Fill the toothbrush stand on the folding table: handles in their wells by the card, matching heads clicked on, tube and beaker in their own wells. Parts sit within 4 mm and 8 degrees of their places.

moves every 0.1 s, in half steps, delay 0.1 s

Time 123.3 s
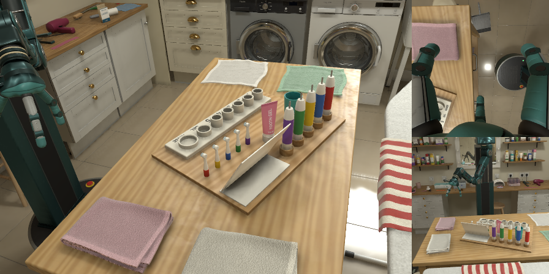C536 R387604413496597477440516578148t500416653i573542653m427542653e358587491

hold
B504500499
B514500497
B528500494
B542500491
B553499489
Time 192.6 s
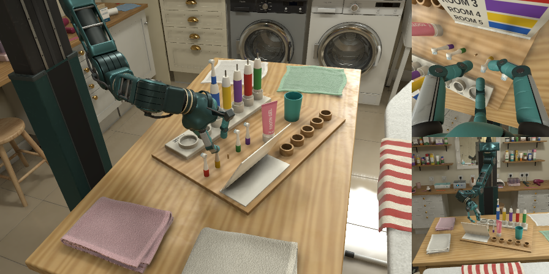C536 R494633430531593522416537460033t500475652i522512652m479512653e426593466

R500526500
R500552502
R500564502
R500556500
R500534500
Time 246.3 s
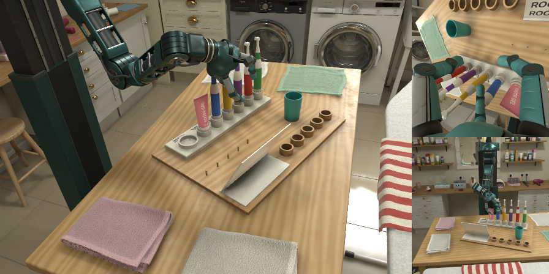C536 R519612466541588526416547472070t500457652i537522653m462522652e434599483

R592532537465498516500
R590534545465498516500
R590534551467498517500
R589534557467498517500
R586534559469498517500
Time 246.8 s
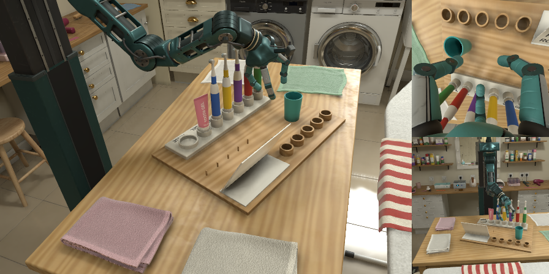C536 R542621477526597499412524459070t500457652i538522653m462522652e453589493

R583532558472498514500
R569526546477498511500
R550520529486498507500
R530514514493498502500
hold
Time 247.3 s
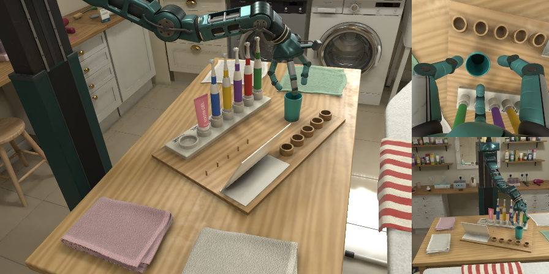C536 R558627487517597483411508455070t500457652i538522653m462522652e467572501

hold
hold
hold
hold
hold
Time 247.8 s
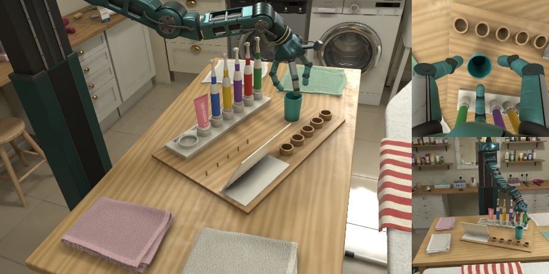C536 R558627487518597483411509455070t500457652i538522653m462522652e467572502

R498502500
hold
hold
hold
R500524502
R501548502500502502500
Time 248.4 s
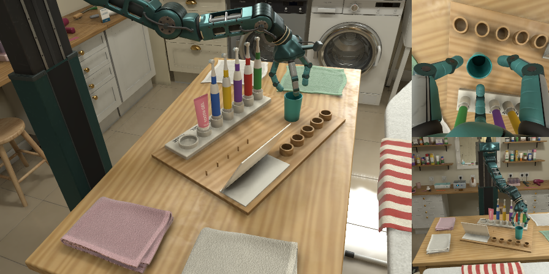C536 R558627487518597483411509455070t500457652i538522653m462522652e467572502

R500556502
R502546500
R500528500
hold
R500500500
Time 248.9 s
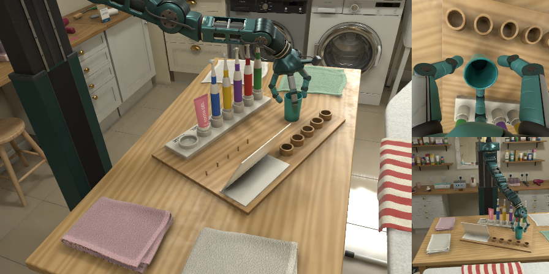C536 R558638487517597483411508456070t500457652i538522653m462522652e469568502

hold
hold
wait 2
Rt500505500i495497500m504498500
hold
Rt500505500i495497500m504497500
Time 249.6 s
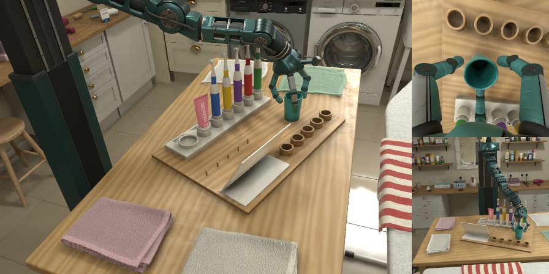C536 R558638487517597483411508456064t500460652i534520653m465520653e469568502

Rt500505500i495497500m504497500
Rt500505500i495497500m504497500
Rt500505500i495497500m504497500
Rt500501500i499499499m504497500
Rt500502499i496498498m503498499
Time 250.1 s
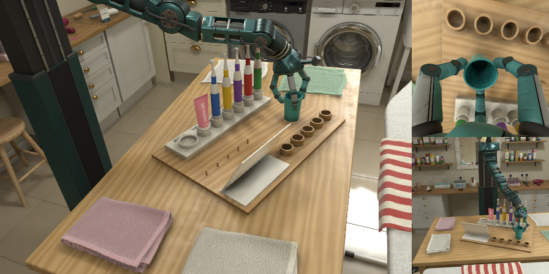C536 R558638487517597483411508456054t500465653i530517653m469518653e469568502

Rt500506498i492495497m507496498
Rt500508498i490494497m508495497
R499494498
R493482496
R478474490500500498500
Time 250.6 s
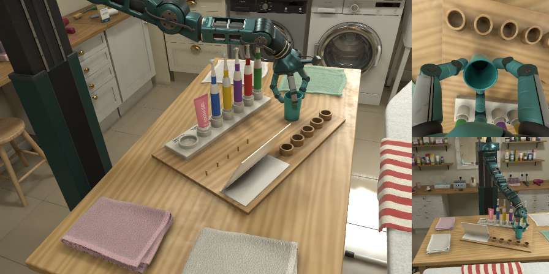C536 R557637487517597483411508456052t500466652i529517652m470517652e468571502

R457472483
R441470473
R427464461500506500500
R417462451500512500500
R413462443500514502500
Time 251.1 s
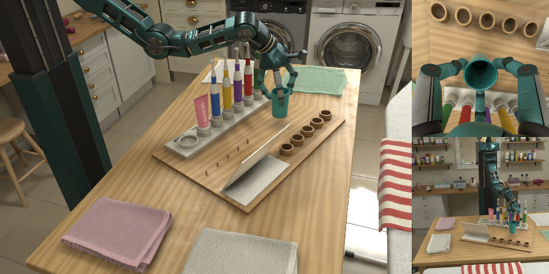C536 R541628479518597483409509459052t500466652i529517652m470517652e453590499

R414464441500514502500
R414466439500516502500
R414468439500518502500
R414468439500518502500
R412470441500518500500
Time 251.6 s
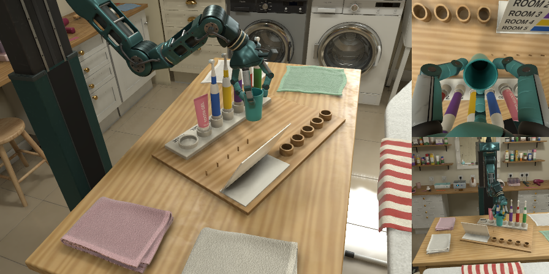C536 R519620464514597480404509473052t500466652i529517652m470517652e442599494

R409474444500518500500
R407478450500518502500
R403482457500518502500
R399488467500518502500
R395500484500516500500
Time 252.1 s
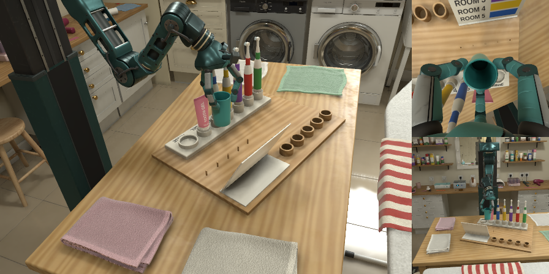C536 R493615451511597478401509488052t500466652i529517652m470517652e430605490

R399514502500514500500
R412536521500512502500
R433554531500508502500
R461560525
R483552512
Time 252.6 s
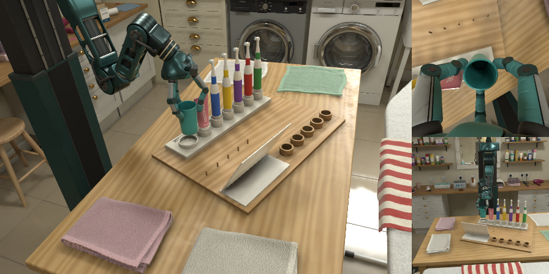C536 R473624456509597477400509497052t500466652i529517652m470517652e412614500

R497530503
hold
hold
R500500500
R500502500502500500500
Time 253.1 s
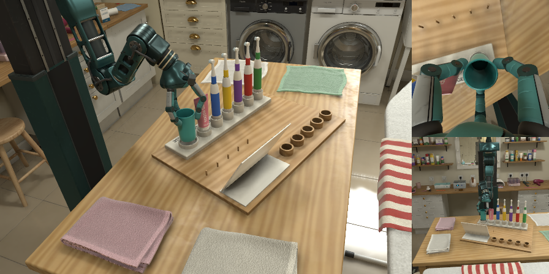C536 R473628456509597477400508497052t500466652i529517652m470517652e410615502

R500512500504502501500
R500522500504502499500
R498530500
R498528500
R500516500i492494498
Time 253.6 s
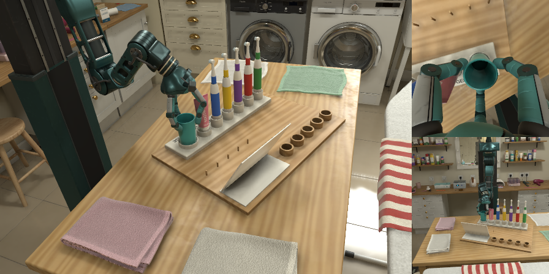C536 R473634456509597479400509498052t500466652i529517652m470517652e408615503

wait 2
Rt500505499i494496499m505497499
Rt500501500i498499500m502499500
Rt500499500i501500500m499500500
Rt500499500i501501500m499501500
Rt500498500i502501500m498501500
Rt500498500i502501500m498501500
Rt500494500i505503500m495503500
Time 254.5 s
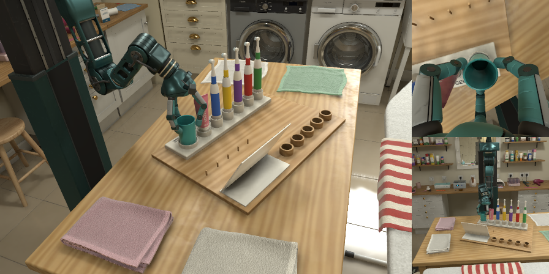C536 R473635456509597479400509498056t500464653i532518653m468518652e407615504

Rt500494500i506503500m495503500
Rt500495500
hold
hold
hold
R500494500
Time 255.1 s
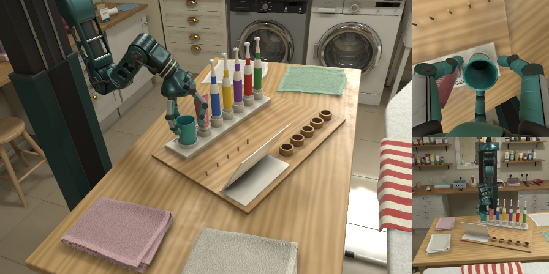C536 R473635456509597479400509498069t500457653i537522653m463521652e407615504

R500476500
R500454500
R500438502496500501500
R498428510489500503500
R493426527478502505500
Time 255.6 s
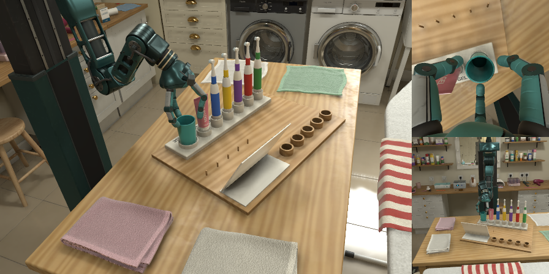C536 R472622457509597476400508497069t500457653i537522653m463521652e412614500

R489432543472502505500
R492458556472502505500
R499484564471502507500
R500502574469502507500
R495508585465502508500
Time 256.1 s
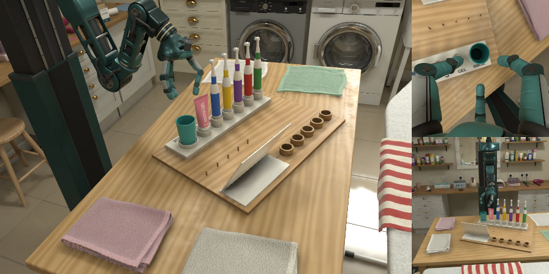C536 R471613469504589454400503498069t500457653i537522653m463521652e412615510

R486508591463502507500
R479506594461502507500
R474504595466502506500
R473504590474502504500
R476504570485502502500
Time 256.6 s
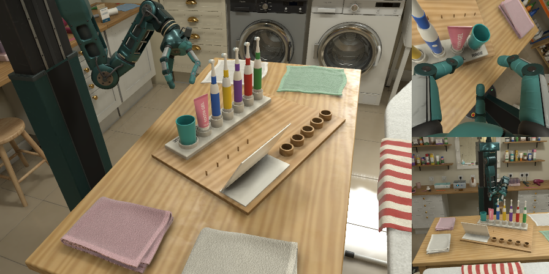C536 R466614492499570428400497499069t500457653i537522653m463521652e401617519

R485504546
R493504521
hold
hold
R500496498t500501500i499499500
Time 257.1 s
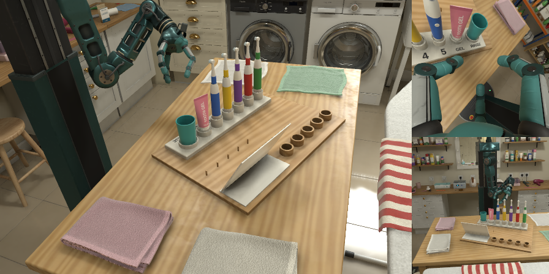C536 R463615500498567425400497500069t500457653i537522653m463521652e401617520

R505474497t500506500i494497500m505497500
R513450491t500512500i489494500m510494500
R525430475t500512500i489494500m510494500
R534420455t500504499i494497498m505497499
R544428433t500517494i479488491m520488492
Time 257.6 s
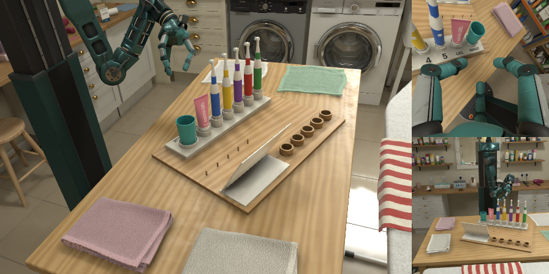C536 R467601495498567426400496500046t500469652i527515653m472516652e414614524

R547444417t500503500i498499500m503498500
R548466405t500510497i488493496m512493496
R545482402500498498500t500494503i508504504m493504504
R538498413509496496500
R530508429518494492500m493504503
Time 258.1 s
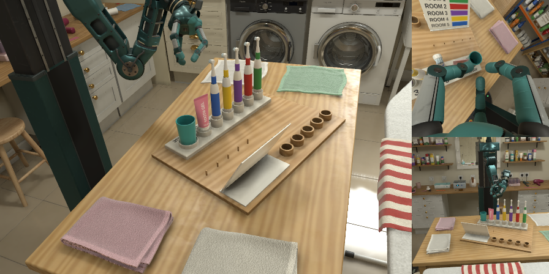C536 R478593474498568426400497500029t500475651i519511650m481511651e429609515

R521512450528492488500
R514512462532490487500
R512512470534490486500
R511514472536492486500
R508516475534492488500
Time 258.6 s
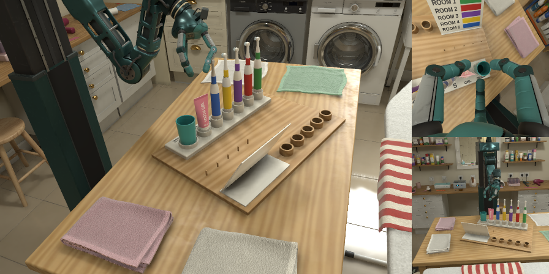C536 R484597462511586450401509493040t500472653i524514652m476514653e431607501

R507516479532492487500
R505518487528492488500
R504518491525492490500
R503518495523494491500
R503516497522494493500
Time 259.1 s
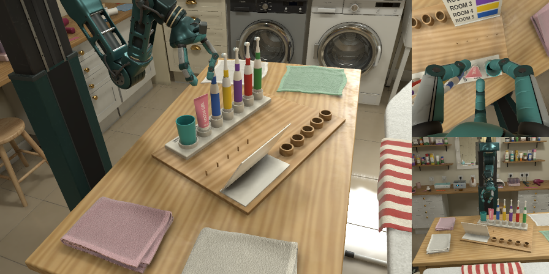C536 R486601459521594472402519490040t500472653i524514652m476514653e427607493

R502516500522494493500
R501516502523494491500
R499520506525494490500
R498520510528492488500
R496522516532492487500
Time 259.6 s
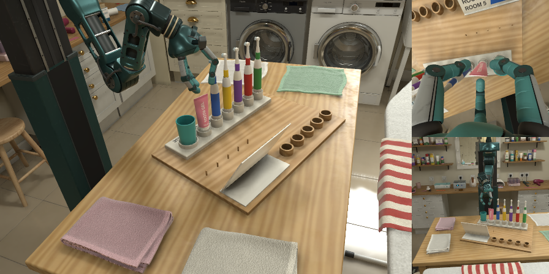C536 R486606461529595493405528490040t500472653i524514652m476514653e421608490

R495522519534492488500
R495524521534492488500
R495526521532492487500
R496524516527492490500
R496520509520494493500
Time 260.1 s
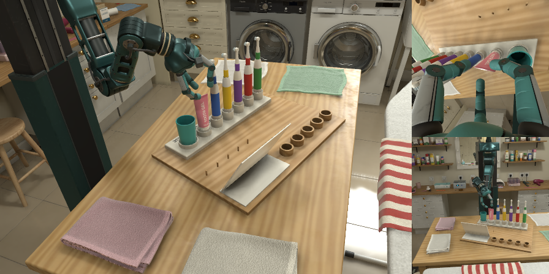C536 R485612466539589523409541494040t500472653i524514652m476514653e414611490

R499512504
hold
hold
hold
R500524500
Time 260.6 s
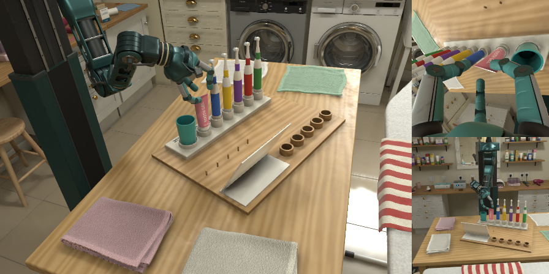C536 R485614467540587530410544494040t500472653i524514652m476514653e413611491

R500548500500502500500
R500556500
R500546500
R500528500
hold
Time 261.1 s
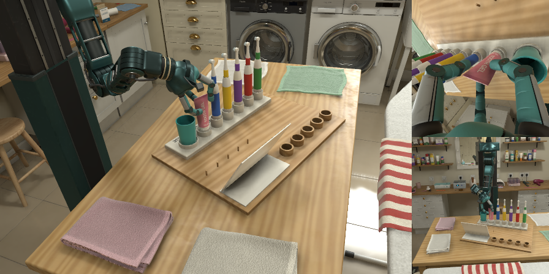C536 R485625467540587530410544495040t500472653i524514652m476514653e409613495

hold
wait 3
R500498500
hold
hold
hold
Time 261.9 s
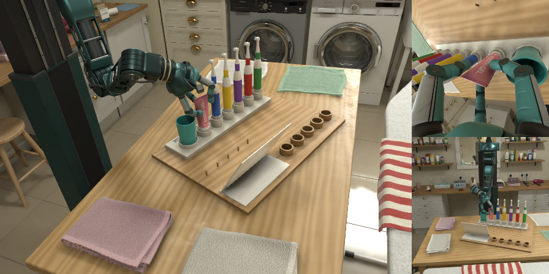C536 R485625467540587529410544495040t500472653i524514652m476514653e409613495

Rt500505500i496498500m504497500
hold
Rt500505500i496497500m504497500
Rt500505500i496497500m505497500
Rt500505500i496497500
Rt500505500i496497500m505497500
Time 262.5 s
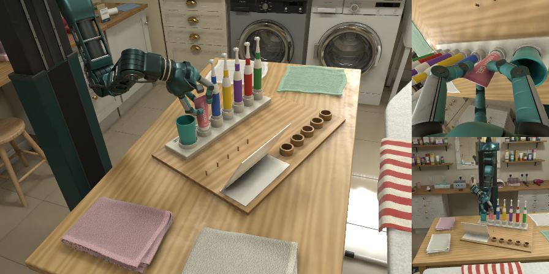C536 R485625467540587529410544495025t500480653i519511653m482510653e409613495

Rt500505500i495497500m505497500
Rt500505500i495497500m505497500
Rt500505500i495497500m505497500
Ri500500499m501500500
Rt500503498i495497497m506497497
R500500500t500505497i491495495m510494494
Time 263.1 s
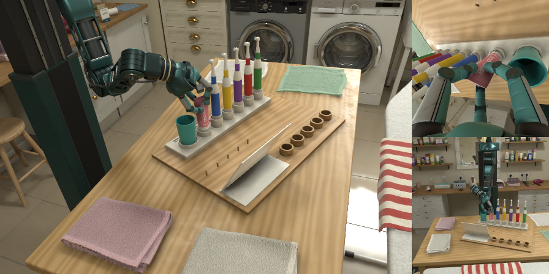C536 R485625467541587529410544495015t500486653i514508653m486508654e409613495

R500500500500498500500t500505497m511494494
R500500500500492500500
R500500498500486500500i494497497m510495495
R502500499502482500500
R502500499500482500500i495498497
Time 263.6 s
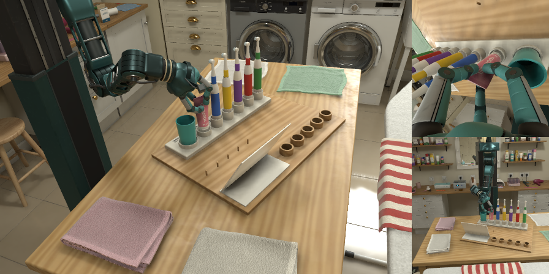C536 R485625467538587532411544489011t500488652i512507651m487508653e411612493

R500500500500484500500i494498497
R500498500500490500500i495498498
Ri495498498
Ri495499498
Ri495499498
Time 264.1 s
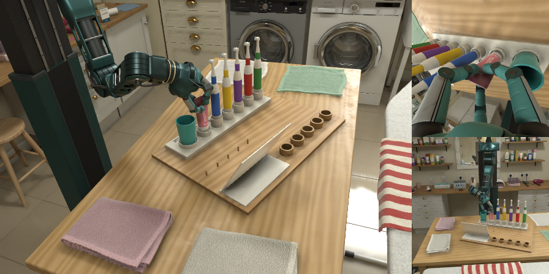C536 R485625467535587536412543481011t500488651i511507651m487508653e413611490

Ri495499498m510494494
R500500500500492500500i495499498
R502500500500482500500i495499498
R502500499500480500500i495499498
Ri495500498
Ri495500498
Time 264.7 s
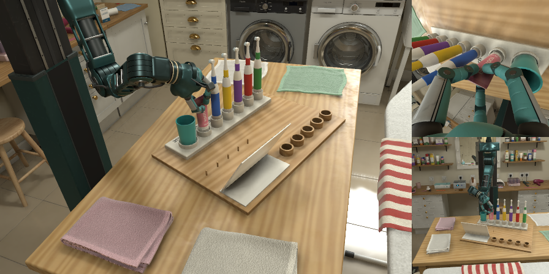C536 R485625467531587539415544471011t500488651i511507651m487508653e415609487

Ri495500498
Ri495500498m510494494
Ri495500498
Rt500502499i496500499m508495496
Rt500501500i499500500m503498499
Rt500499500i501500500m499500500
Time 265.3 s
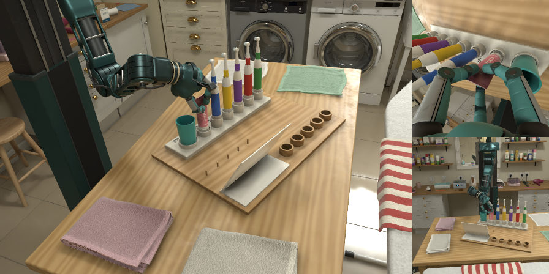C536 R485625467531587539415544471012t500487652i512507652m486508653e415609487

Rt500499500i501501500
Rt500498500i502501500m499501500
Rt500497500i503502500m498501500
Rt500493500i506504500m495503499
Rt500487500i511506500m491505499
Rt500489501i509505501
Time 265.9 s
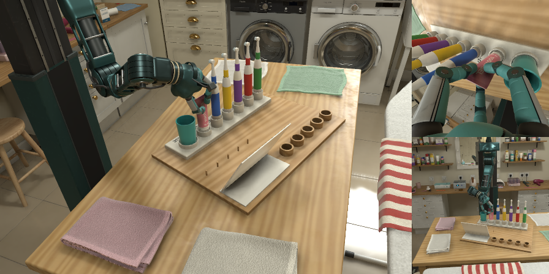C536 R485625467531587539415543471022t500482652i516509651m482510653e415609487

hold
Ri503502501
Rt500499500
R500496500t500499500
R500476500
R500454500
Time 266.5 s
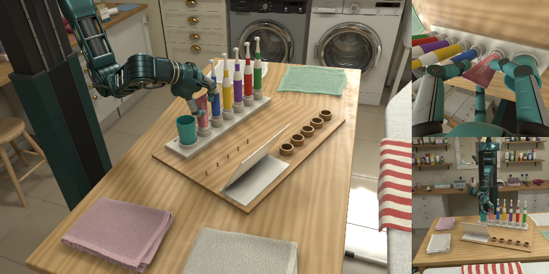C536 R485623467531587539415543471040t500472652i524514653m475514652e416609487

R496436499505500497500
R490428500510500494500
R476436498516500487500
R462450497521500483500
R441470498526498480500
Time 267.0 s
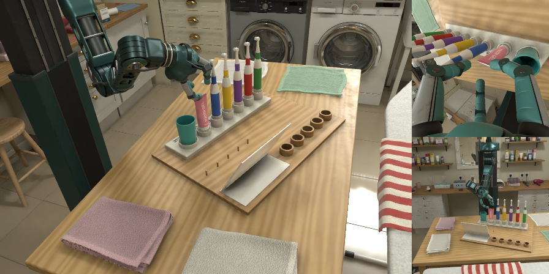C536 R482608467536581546418551475040t500472653i524514653m475514652e415607482

R431484497528498480500
R436496499520500486500
R454500501512500493500
R477502502
hold
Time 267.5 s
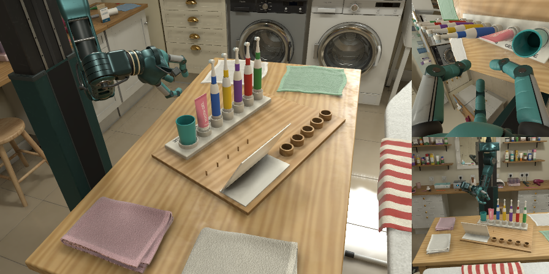C536 R468605467546567558425565485040t500472653i524514653m475514652e406610484

hold
hold
hold
hold
hold
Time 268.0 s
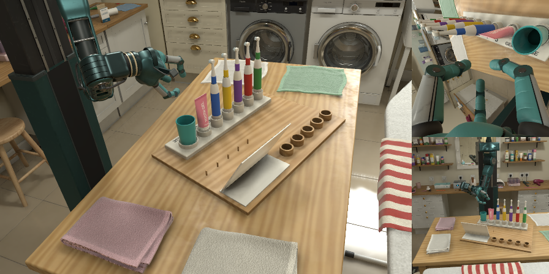C536 R468605467545567559425564485040t500472653i524514653m475514652e406610484

R500500500
hold
hold
hold
hold
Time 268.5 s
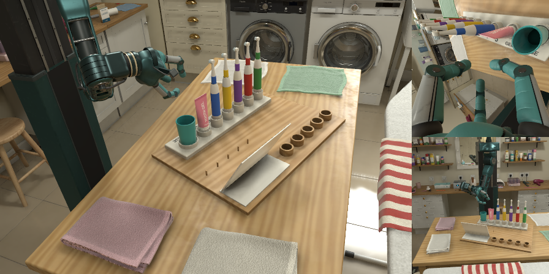C536 R467605467545567559425564485040t500472653i524514653m475514652e406610484

done
